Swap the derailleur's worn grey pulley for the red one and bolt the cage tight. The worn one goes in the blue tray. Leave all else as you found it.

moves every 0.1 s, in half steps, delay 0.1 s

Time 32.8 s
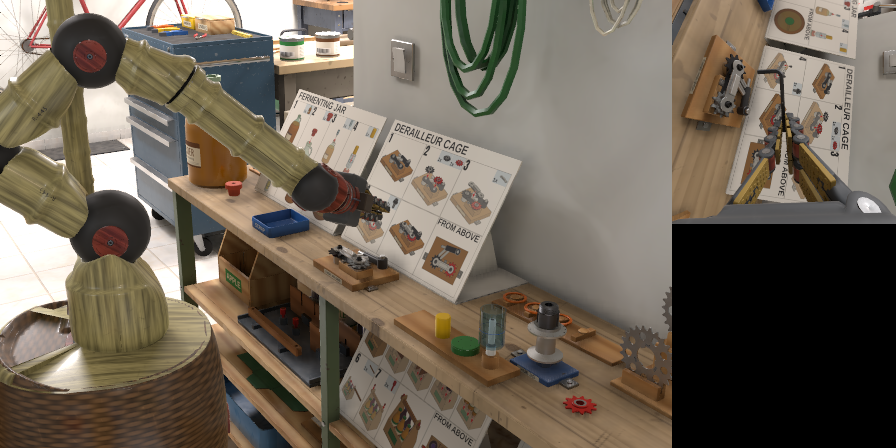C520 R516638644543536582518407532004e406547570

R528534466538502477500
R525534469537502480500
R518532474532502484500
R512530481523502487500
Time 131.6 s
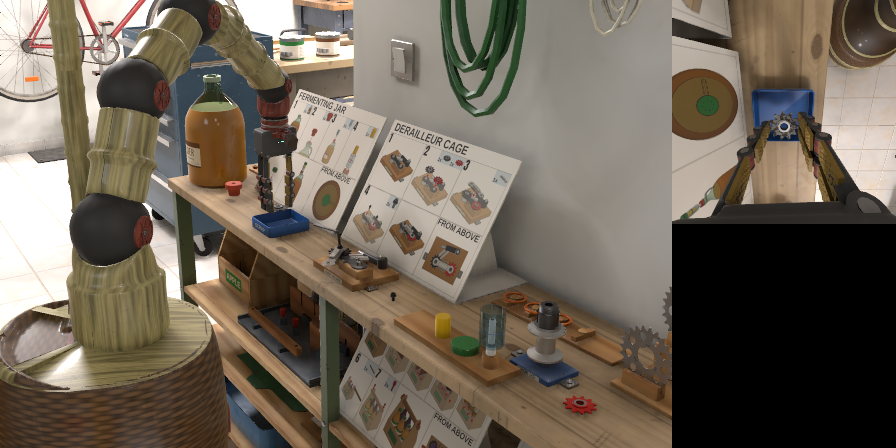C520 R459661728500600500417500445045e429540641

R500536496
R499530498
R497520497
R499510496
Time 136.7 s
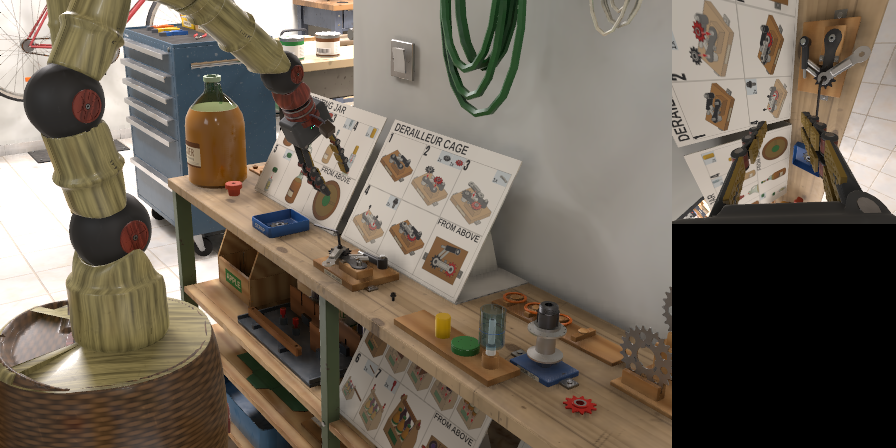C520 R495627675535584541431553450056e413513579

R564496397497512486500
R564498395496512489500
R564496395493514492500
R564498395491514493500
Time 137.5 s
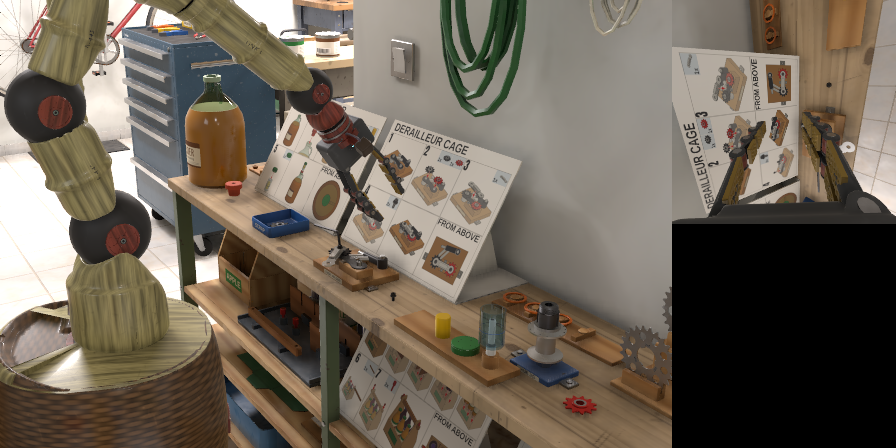C520 R520627635550582528430557457059e410512573

R565496395490512495500
R565496395490512495503
R565496393490512495500
R564496395490514495500
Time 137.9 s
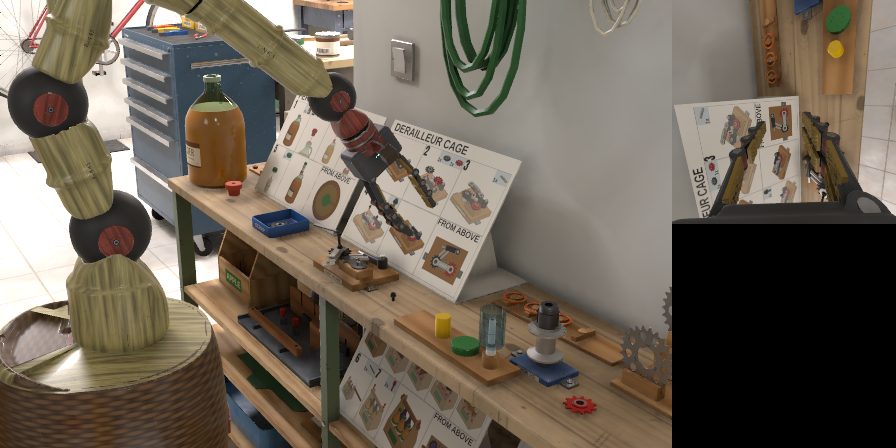C520 R533627615554582519429557459059e414512572

R564496395489512498500
R564498395488512502500
R565496393487510505500
R565498393488510507500
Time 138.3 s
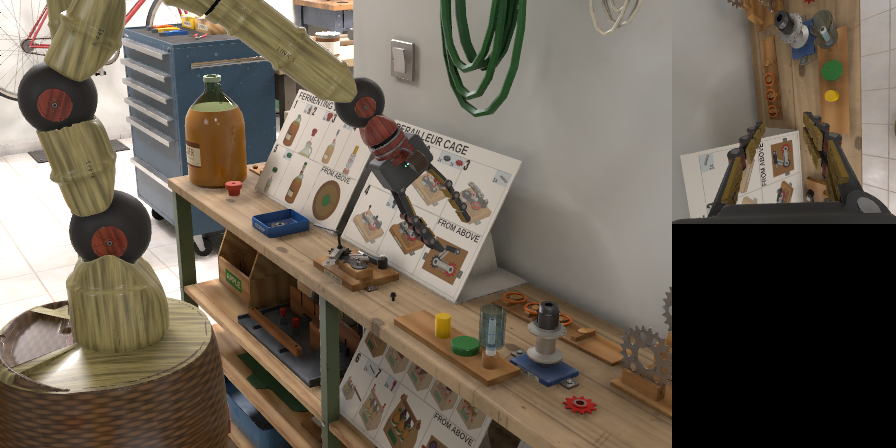C520 R546627594554583510425553460062e421513572

R563498393488508513500
R561498394489508517500
R564496395491506521500
R562498396491506522500
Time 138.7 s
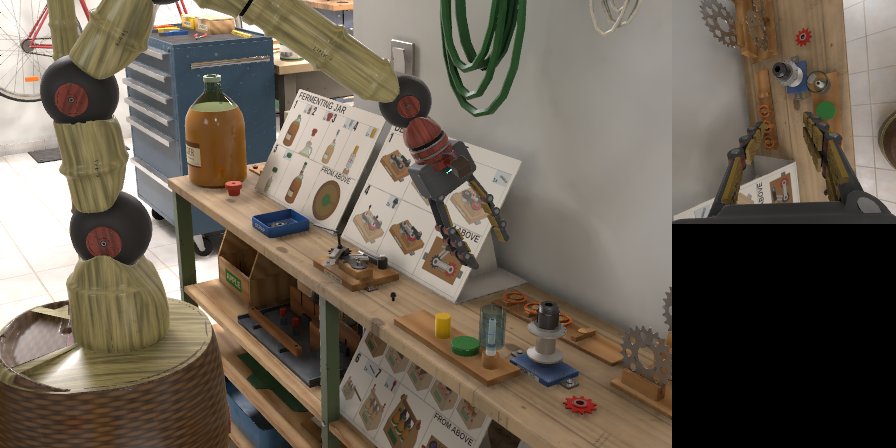C520 R558627574545589502419542460062e435515570

R562498396493504526500
R562498396493504528500
R562498398495502527500
R560500399495500527500
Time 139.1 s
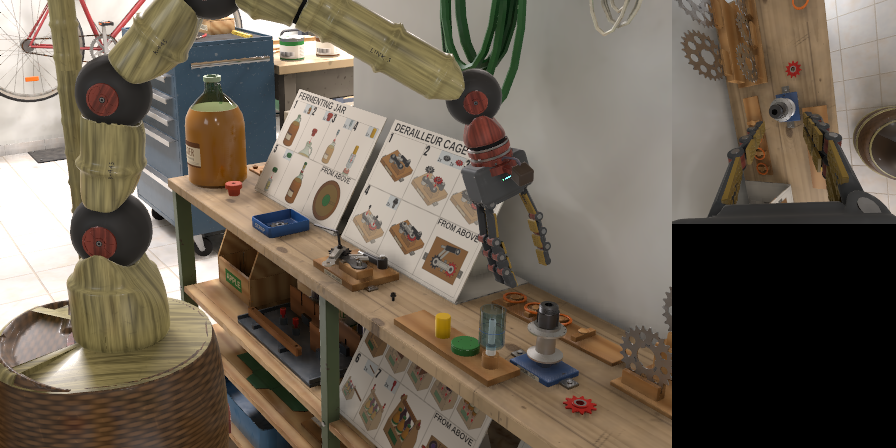C520 R571627554527596498412524460062e455521564

R556514403497498527500
R553532408499498526500
R541562427500494523500
R529586451501490521500
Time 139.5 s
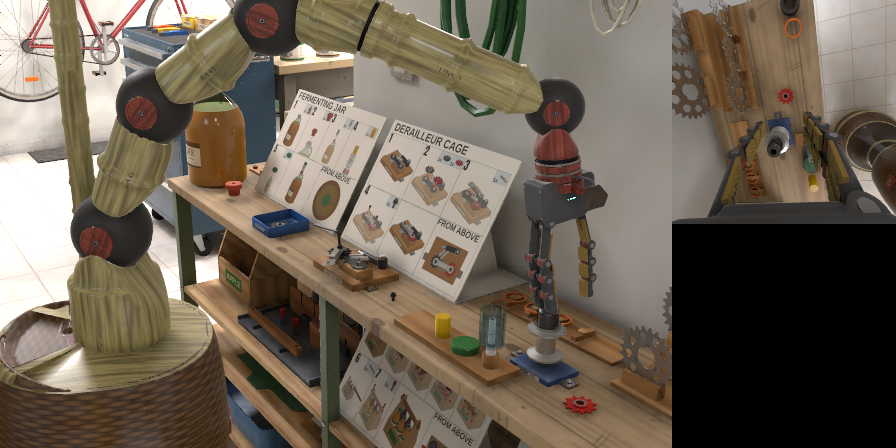C520 R582634536509600498410507457062e476535555

R512602476501488515500
R504604492500486511500
R498586501500488504500
R497562503
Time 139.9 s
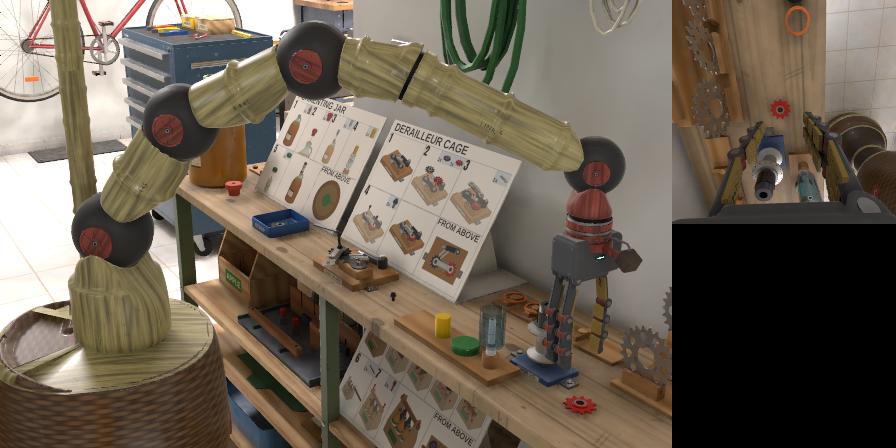C520 R584654532500600500414499450062e487547552

R496532501499498498500
R496512501
hold
hold
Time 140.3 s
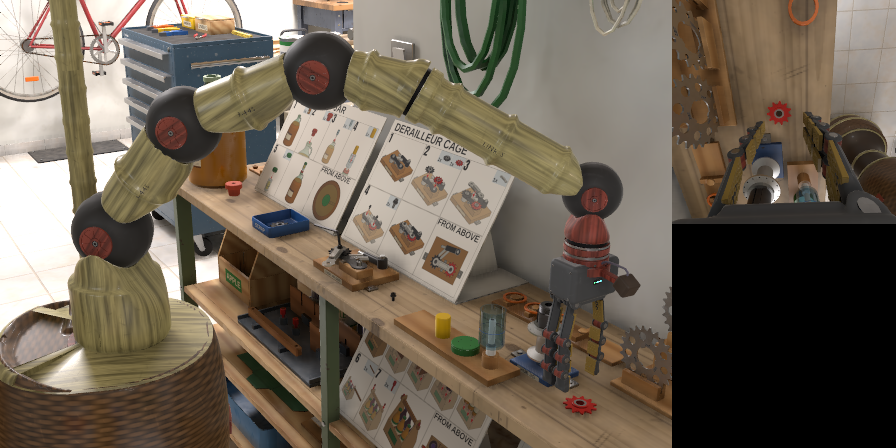C520 R584659532500600499414500449062e488549552

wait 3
R497496503
R498496505
hold
hold
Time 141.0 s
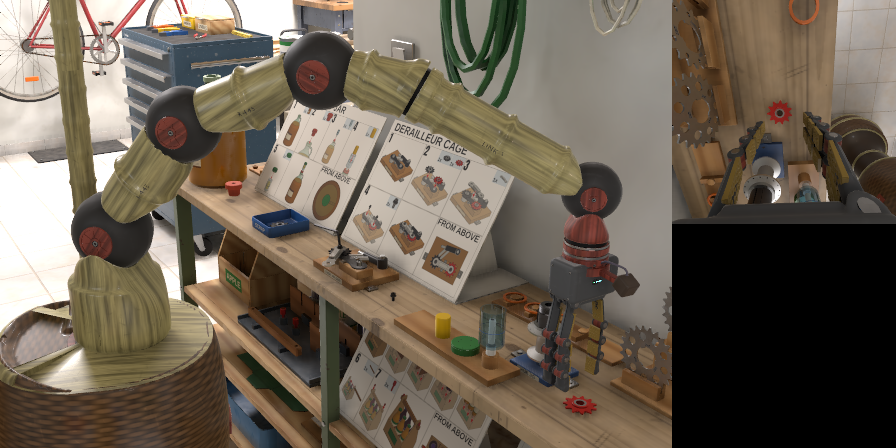C520 R584659533500600499414500449062e488549552

hold
R506508498500498500500
R511522496
R513536495
R512536498
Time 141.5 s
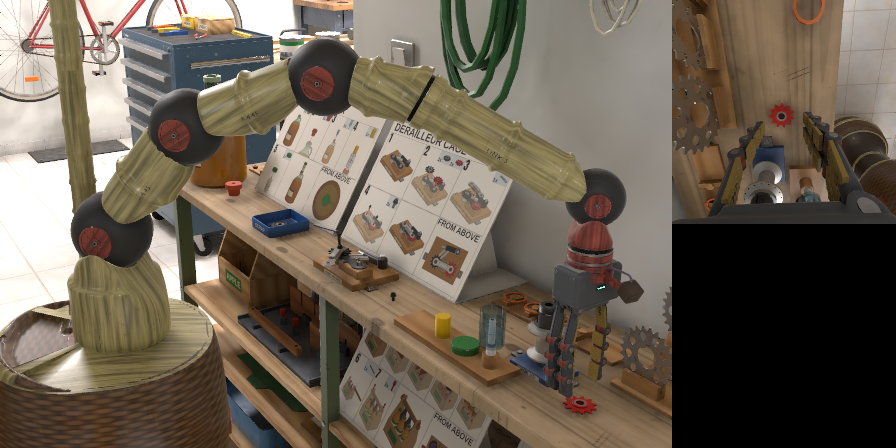C520 R586663532500600500415500448062e491553552

R506532500
R500524500
R496514501
hold
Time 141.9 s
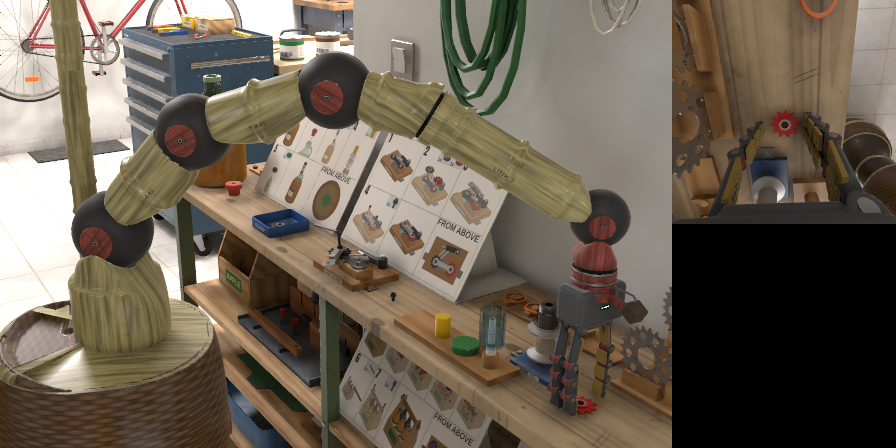C520 R587669532500600500415500448062e493556551

hold
hold
R498498501
hold
R498500501
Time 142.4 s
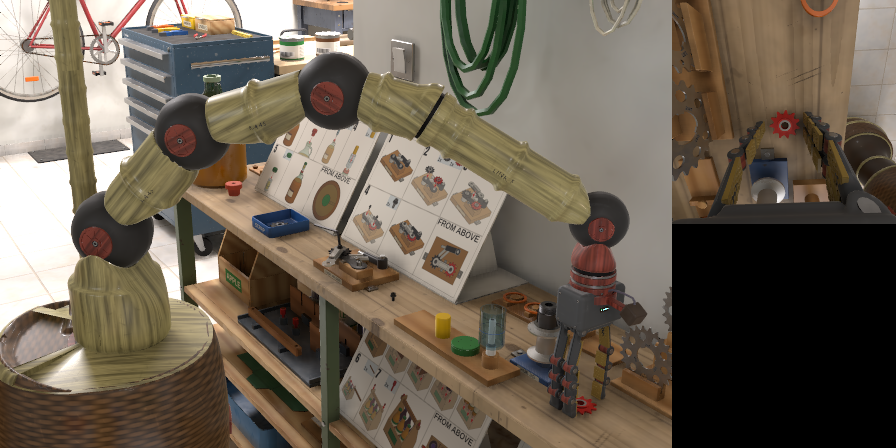C520 R587670532500600500415500448062e493556551

hold
R496500501
R496500501
hold
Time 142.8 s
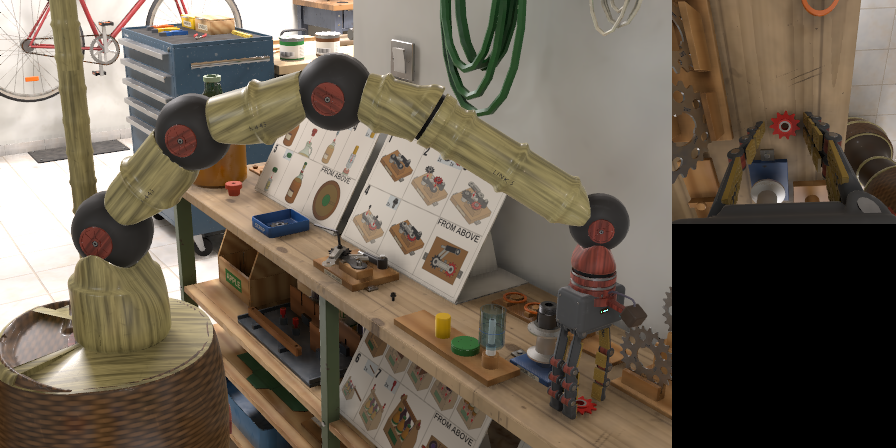C520 R587670532500600500415500448062e493556551

R498498501
R498500501
hold
R498496501
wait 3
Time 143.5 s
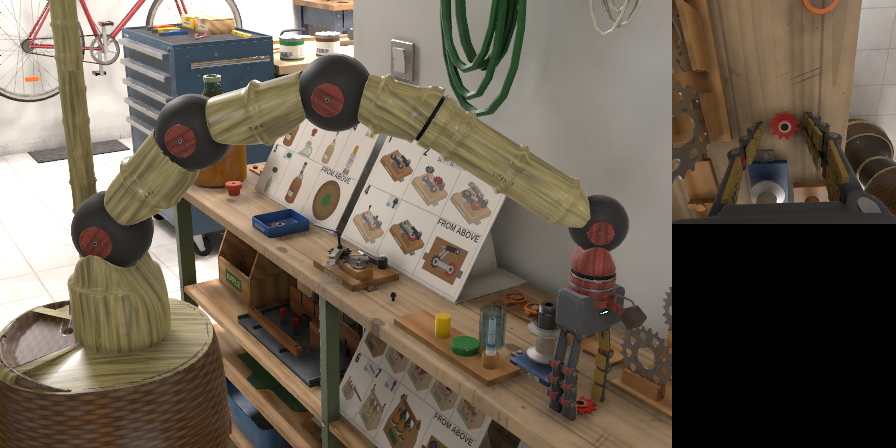C520 R587671532500600500415500448062e493556551

R497496503500500500500
hold
R496496501500500500460
R498496501500500500460
R498496501500500500460
hold
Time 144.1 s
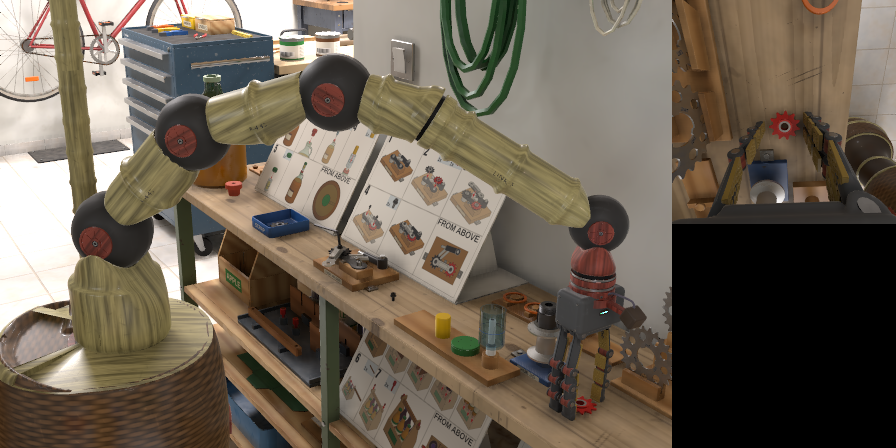C520 R587671532500600500415500448062e493557551

hold
R496496501500500500460
R496498501500500500460
R496498501500500500460
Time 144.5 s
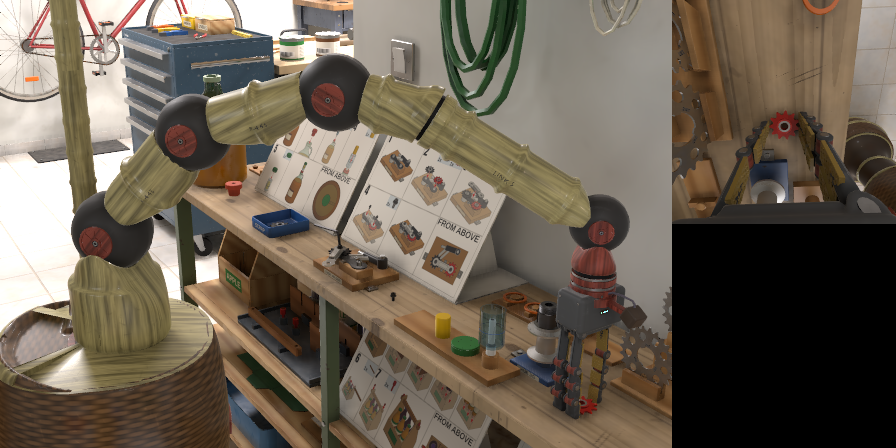C520 R587670532500600500415500448046e493556551

R498498501500500500490
R498498501500500500490
R498498501500500500490
hold
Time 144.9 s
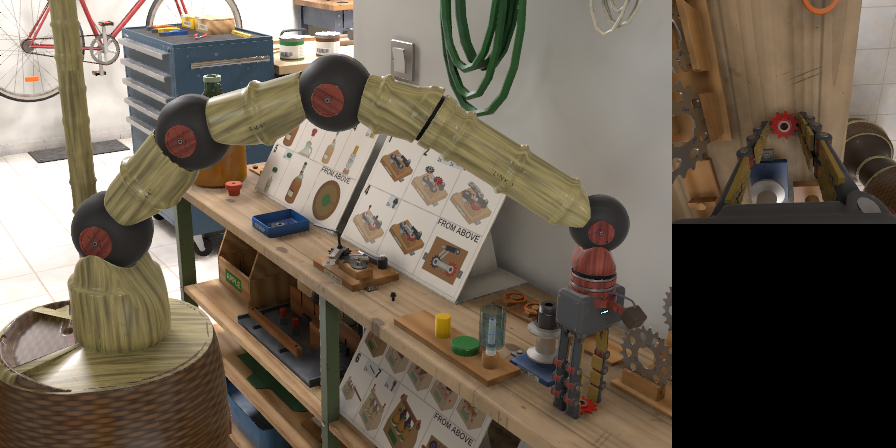C520 R587670532500600500415500448046e493557551

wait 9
R498494501
R498488501
R498472501
R496452501499502498500
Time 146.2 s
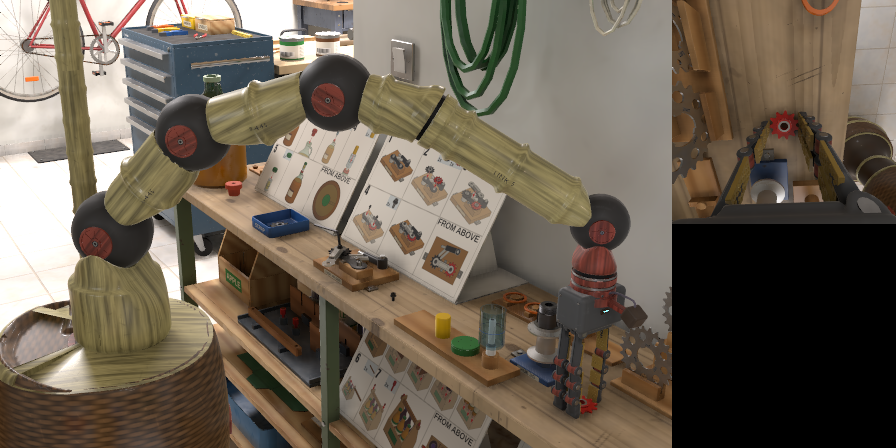C520 R587669532500600500415500448046e493556551

R499422503499508492500
R499400503498512488500
R499382503496514478500
R494382507495514470500
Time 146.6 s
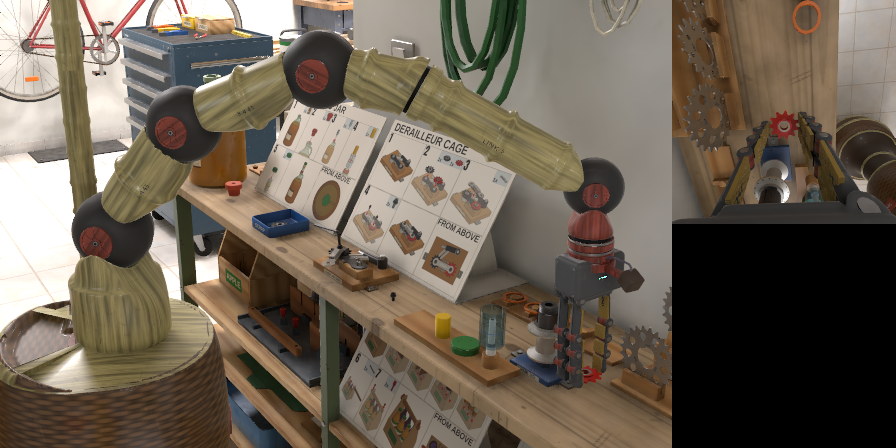C520 R587651532508600498411507454046e485544553

R482386521496512461500
R470398539497510456500
R451426563497506456500
R436454581499504458500
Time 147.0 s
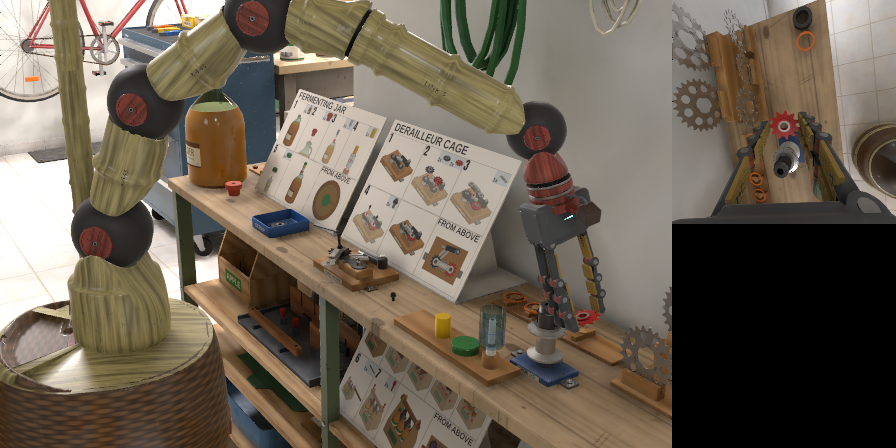C520 R582632538537593494414531460046e461526559

R427480591502502465500
R423490592504500471500
R423496591508498480500
R423498591510496488500
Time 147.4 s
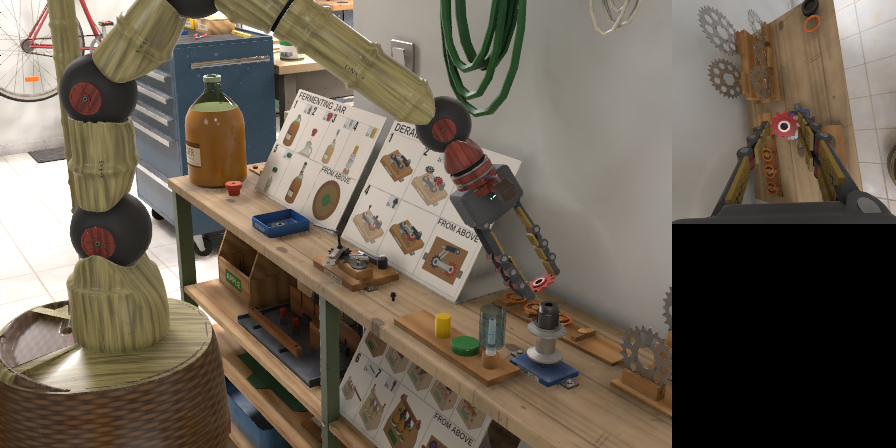C520 R567630557556583495422550462046e439517566

R423496591509496497500
R423498591510496503500
R423496592510494505500
R423498592511492507500
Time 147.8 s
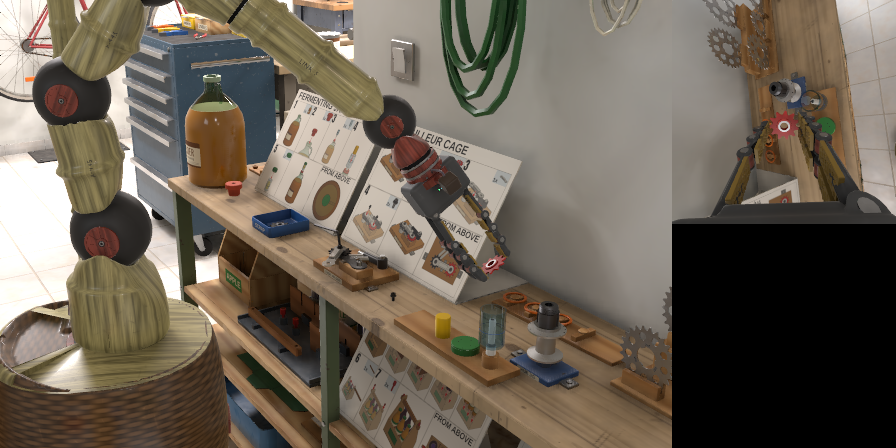C520 R551630575557582501424554463046e425514570

R427496596510490505500
R430498599510490505500
R435498601508490505500
R438498602508488510500
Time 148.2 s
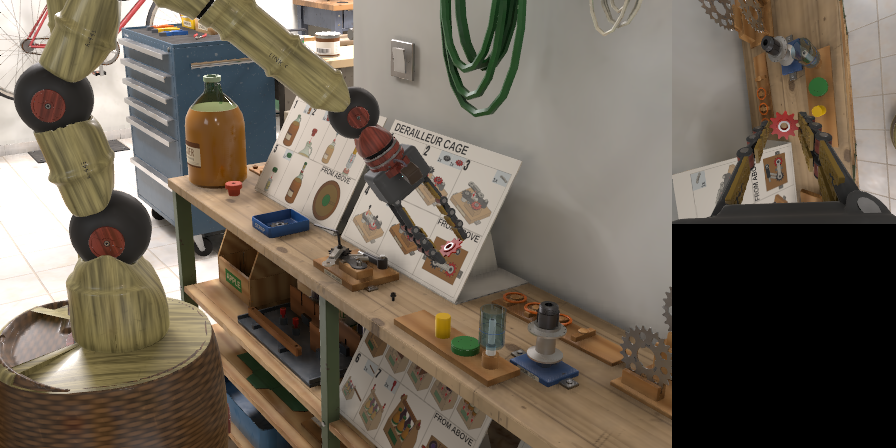C520 R537630594555583509425554462046e415512571

R441496605507486512500
R439496606506486517500
R441496605502486523500
R441496605500486530500
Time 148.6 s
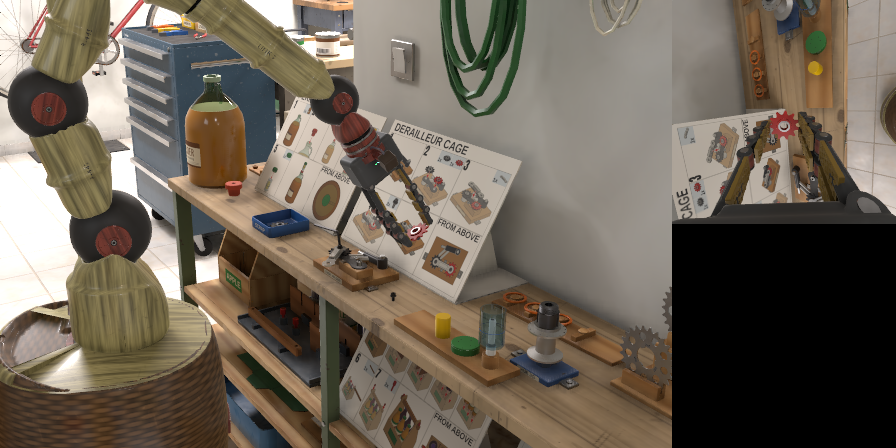C520 R525630615546588516423548457046e412511572

R441498605494486536500
R441500605491486538500
R440504603487488539500
R443514598486488537500
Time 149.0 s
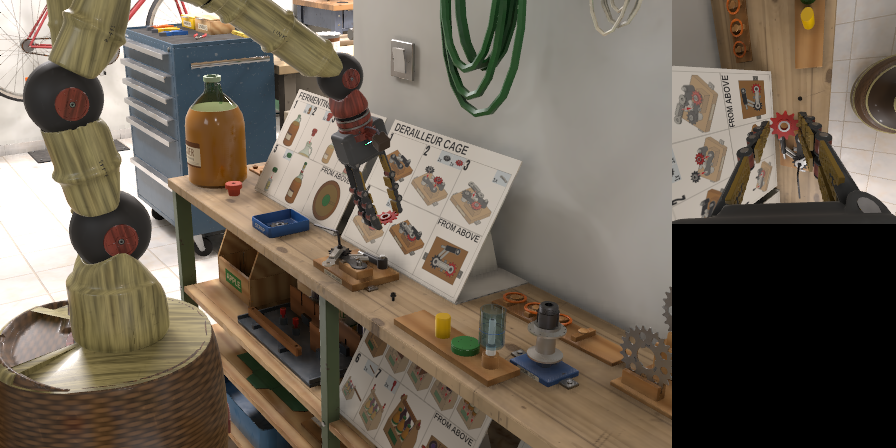C520 R513631635522597512419525448046e420511579

R452542584485492533500
R464574563485498529500
R477598536489506521500
R488600515495510515500
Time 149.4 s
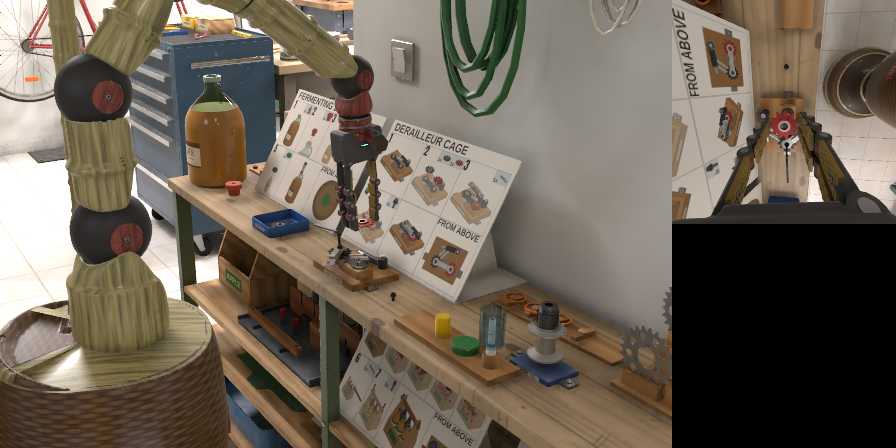C520 R506644649503600501417503445046e434517593

R494580502498508507500
R497554499
R499526498
hold
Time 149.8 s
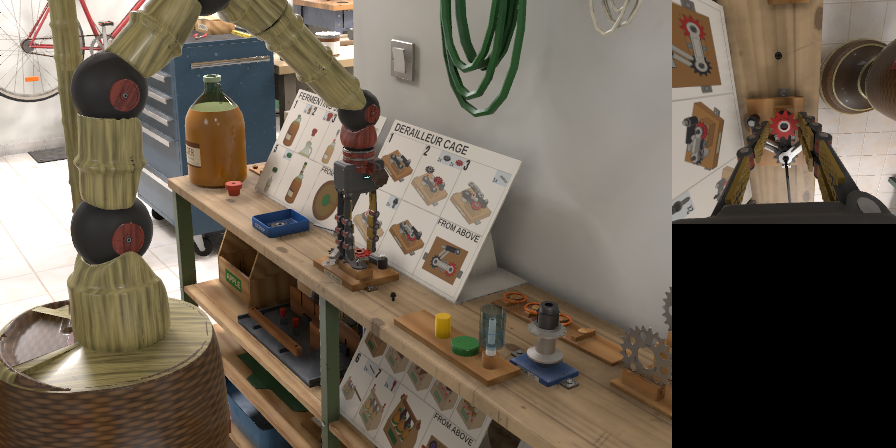C520 R505657650500600500415500448046e441522599

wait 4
R497496499
hold
hold
hold
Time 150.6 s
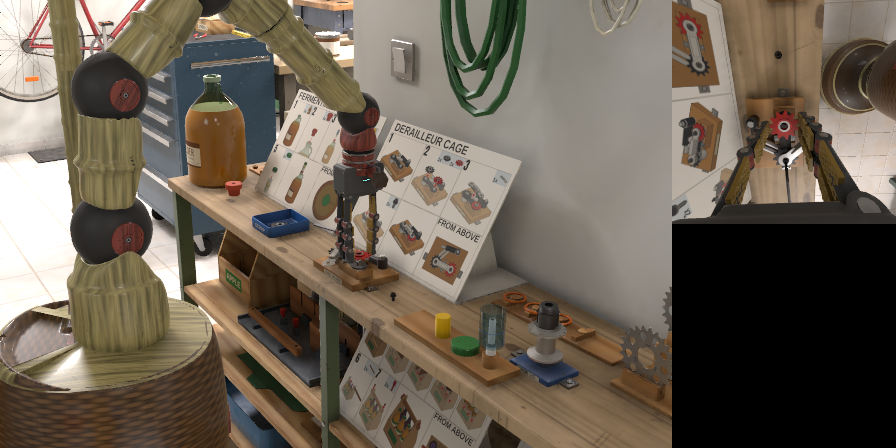C520 R505657650500600501415500448046e441522599

hold
hold
R500496496
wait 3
R499498496
R499502496
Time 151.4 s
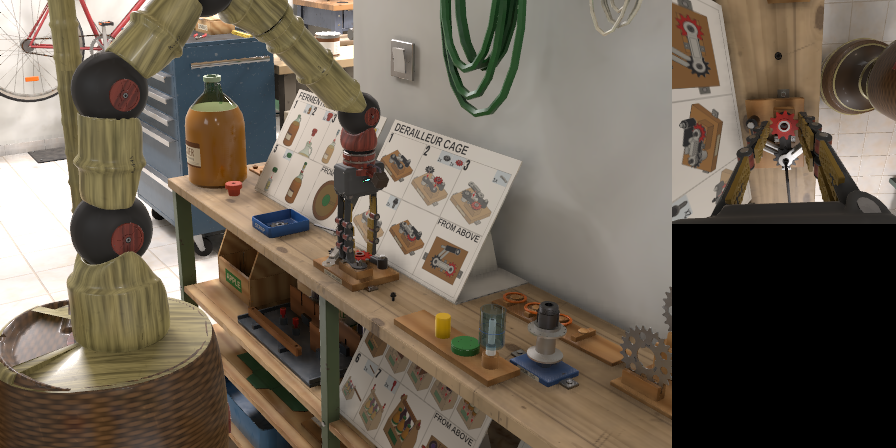C520 R505657649500600501415500448046e441522598

R499506496497502499500
R497506499
R497504499
R499502498
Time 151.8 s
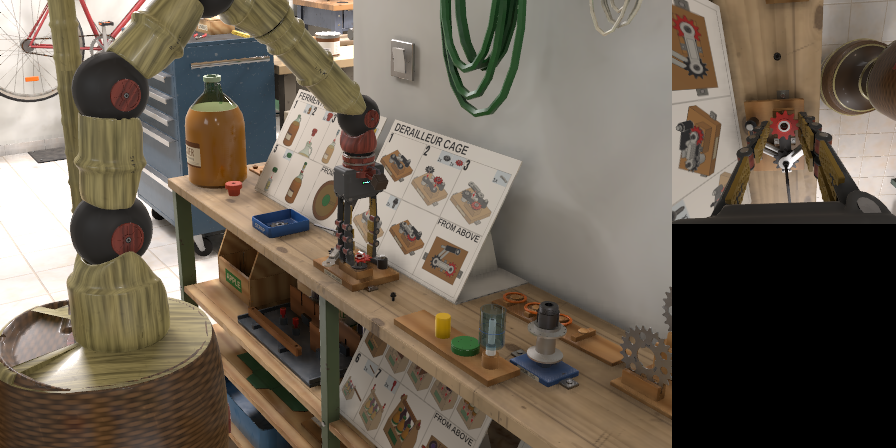C520 R505658649500600499414500449046e441522599

R499500496
R499500496
hold
R499500498
hold
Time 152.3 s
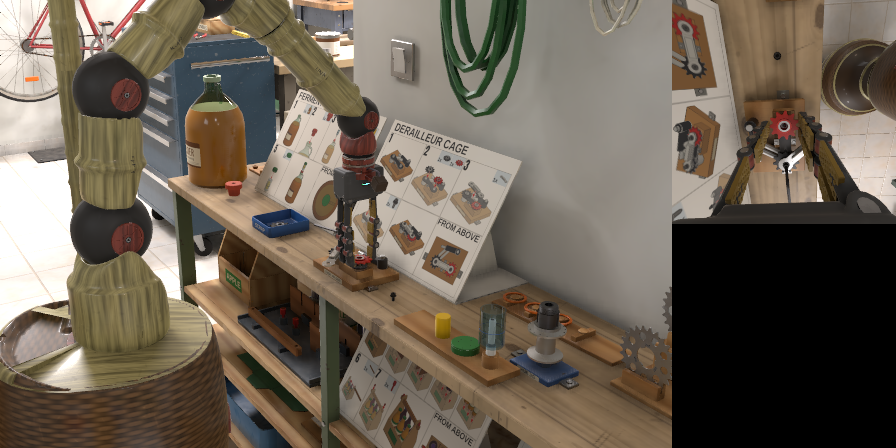C520 R505659649500600499414500449046e442522599

R500500500
R498500501
R496500500
R495500498
R496500495
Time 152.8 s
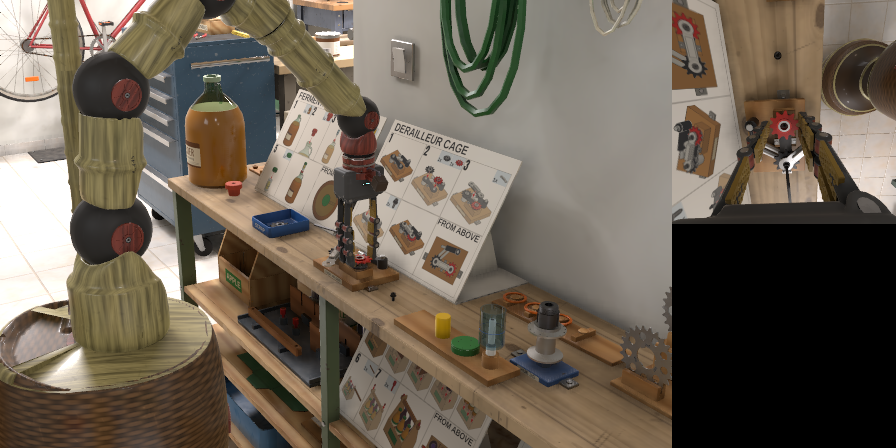C520 R505659649500600499414500449046e442523600

R498496494
R500496496
R500496496
hold
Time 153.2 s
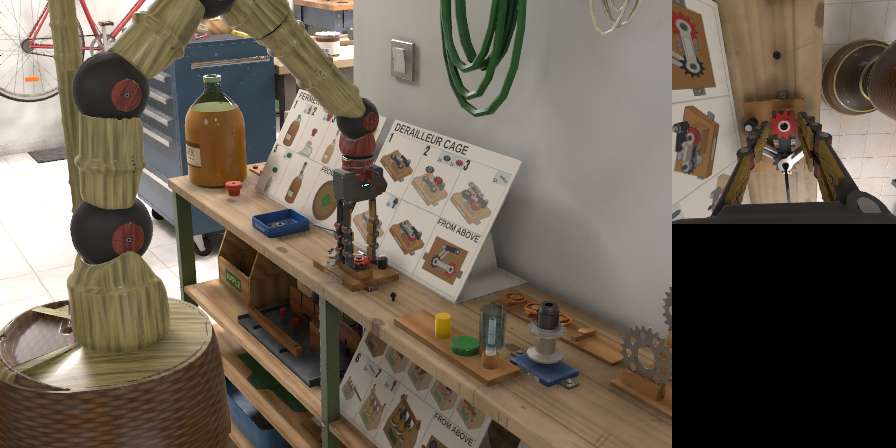C520 R505659649500600499414500449046e442523599

R499496498
R499498498
R499500498
R499502498
R497504499
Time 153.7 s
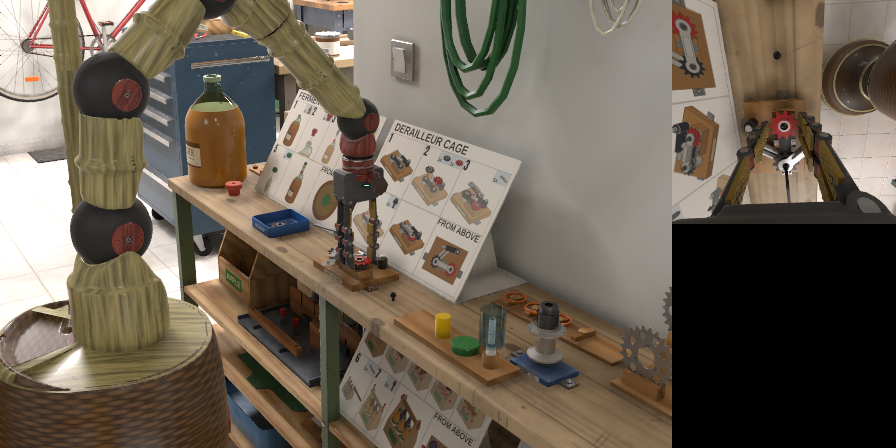C520 R505660649500600499414500449046e442523600

R497504499
R499504498
R499500498
hold
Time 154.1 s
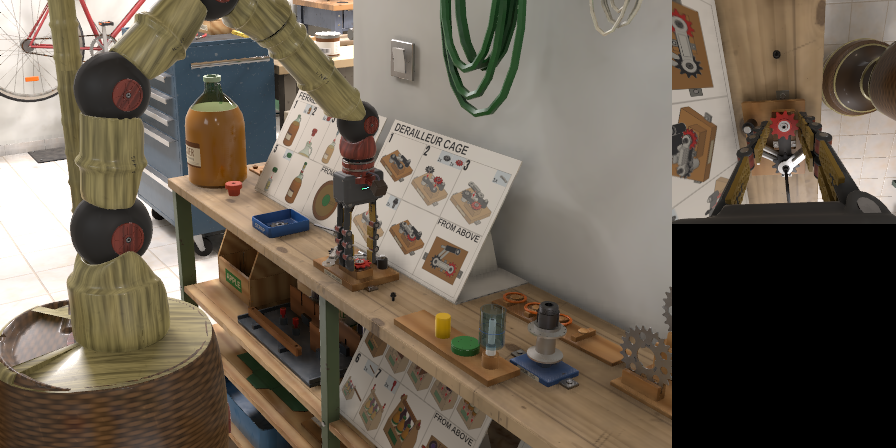C520 R505661649500600499414500449046e443523600

hold
hold
hold
R499496498500500500510
R499496498500500500509
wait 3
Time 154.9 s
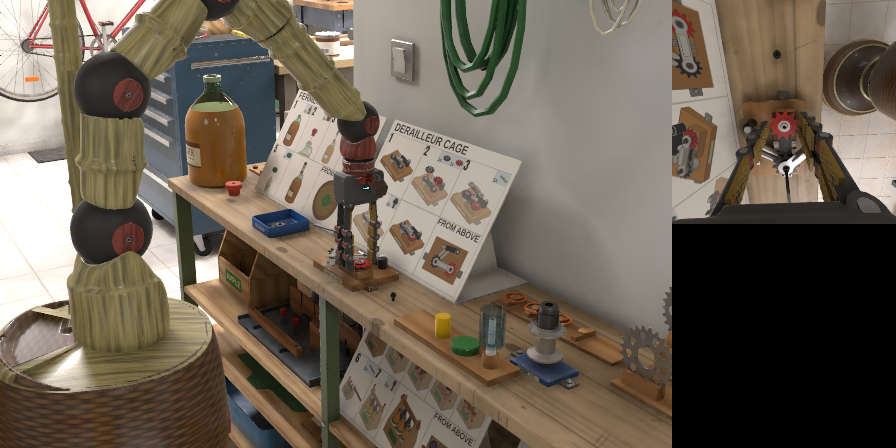C520 R505661649500600499414500449053e443523600

hold
R497488497
R497472497
R496458500502510499494
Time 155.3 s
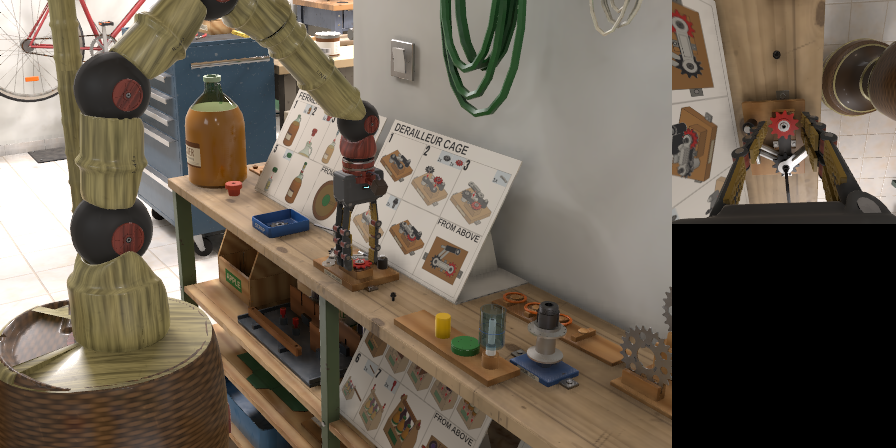C520 R505659649500600499414500449055e442522599

R490456502504528499500
R481466507504546499481
R472478510504556500500
R465488515504558500476
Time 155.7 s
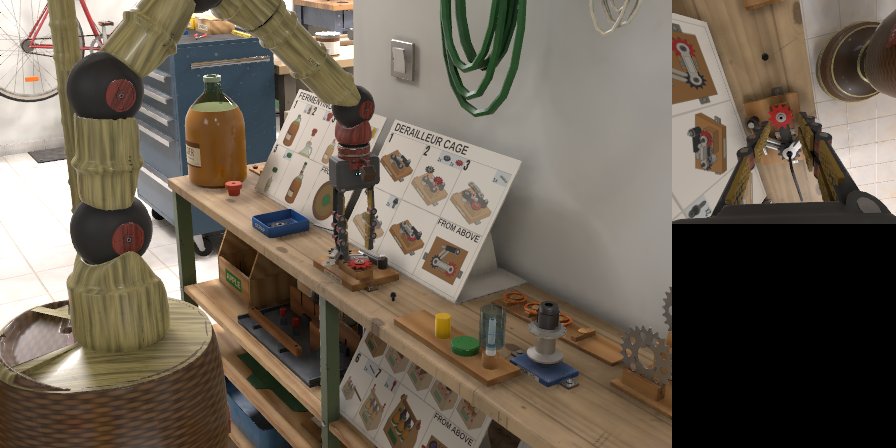C520 R502653651501600501404501474038e437520597

R463492516504560500500
R463496516504560500500
R463500514507558502500
R468504512505548502500
